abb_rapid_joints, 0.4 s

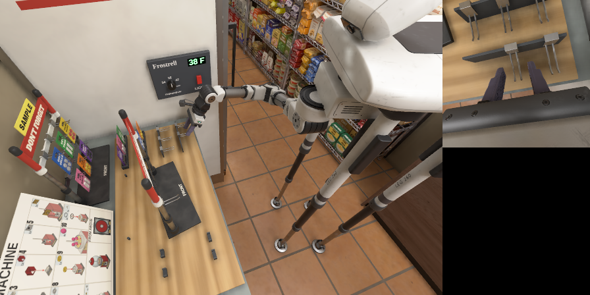R joints 79 68 -80 118 68 -76 12, 755 -114 941, 51 20 -84, 38 -93 0, 40. Torso joints 667. Base. Camera 529 583 1683, 5 -62 -78, -100 -6 -1
MoveAbsJ [79.1,68.3,-79.5,117.8,67.8,-76.2,11.7], vmax, fine, tool0;
g_MoveTo 40.0;
Set_torso [667.2];
Set_base [0.0,0.0,0.0];

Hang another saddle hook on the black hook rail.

MoveAbsJ [77.5,67.1,-82.1,115.3,65.1,-73.7,11.6], vmax, fine, tool0;
g_MoveTo 28.0;
Set_base [-0.1,0.1,0.0];
